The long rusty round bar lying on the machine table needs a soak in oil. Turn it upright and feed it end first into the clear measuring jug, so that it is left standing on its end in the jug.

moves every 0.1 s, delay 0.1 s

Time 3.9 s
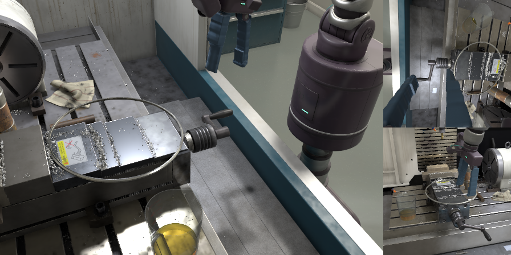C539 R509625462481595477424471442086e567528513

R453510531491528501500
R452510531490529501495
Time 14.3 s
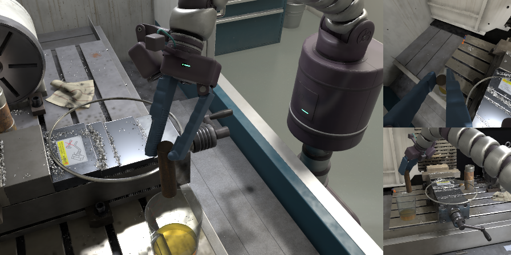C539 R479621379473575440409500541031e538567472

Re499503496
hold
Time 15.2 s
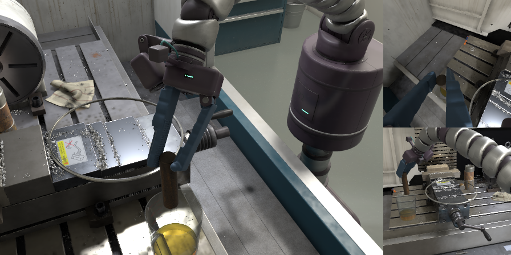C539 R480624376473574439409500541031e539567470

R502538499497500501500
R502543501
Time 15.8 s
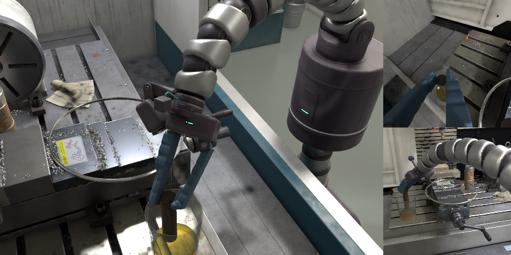C539 R479651374471570435408499540031e539577469

R501516503
R502509502
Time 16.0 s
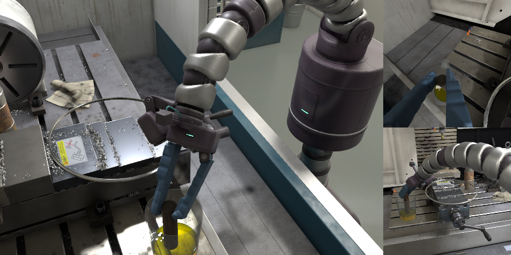C539 R479657375471570435408500540031e539581468

R502506502
R502505502
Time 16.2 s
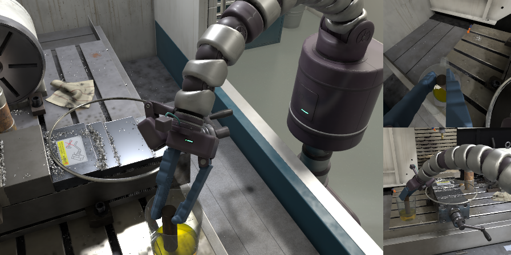C539 R479661375471571435408500540031e538583468

R502501502
hold
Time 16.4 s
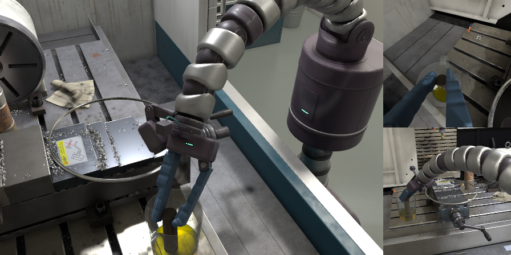C539 R479663375471571435408500540031e538584468

hold
hold
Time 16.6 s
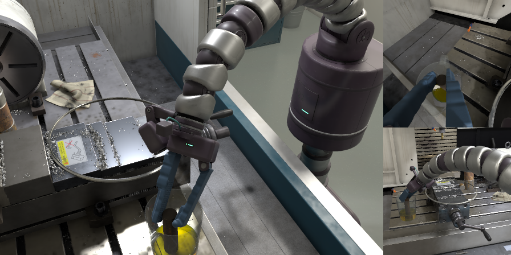C539 R479663375471570435408500540031e538584468

R501499502500500499510
R501499502500500499507
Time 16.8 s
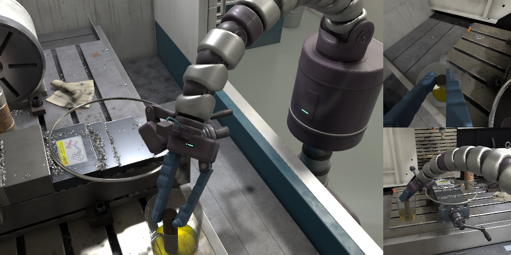C539 R479663375471570435408500540031e538584468

hold
hold
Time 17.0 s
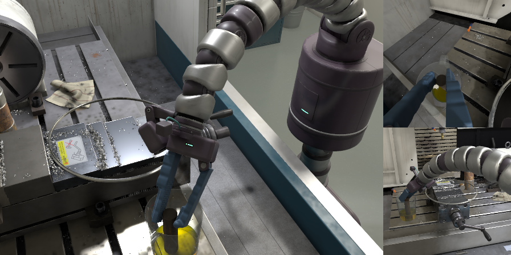C539 R479663375472571435408500540038e538585468

hold
R500497502
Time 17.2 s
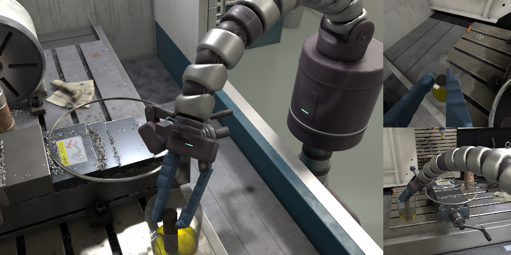C539 R479663375472571435408500540038e537585468

R499492502
R499485502
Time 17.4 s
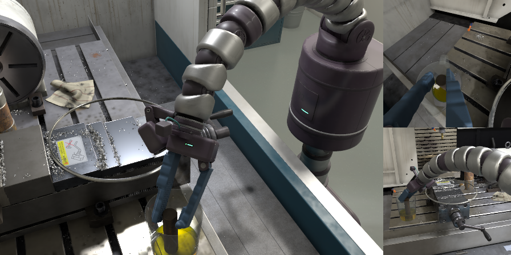C539 R479663375472571435408500540038e537585468

R500476502
R500468502
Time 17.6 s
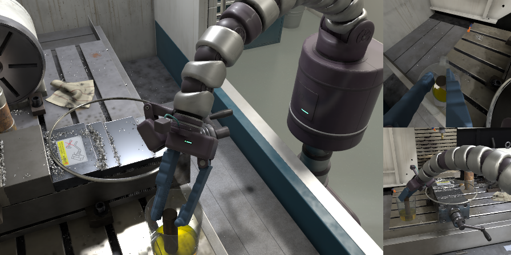C539 R479661375472571435408501540038e537583468

R501461504500500500508
R504457509500500500500
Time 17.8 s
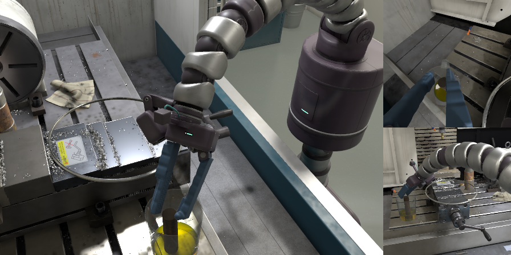C539 R479654375472571435408500540038e538579469

R508458517500500500530
R511461525
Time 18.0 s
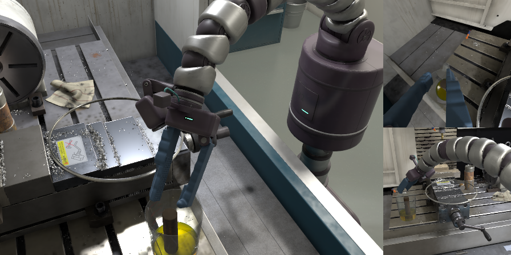C539 R479647376472570435408500540043e540573470

R512468529500500500540
R512478528501500499531
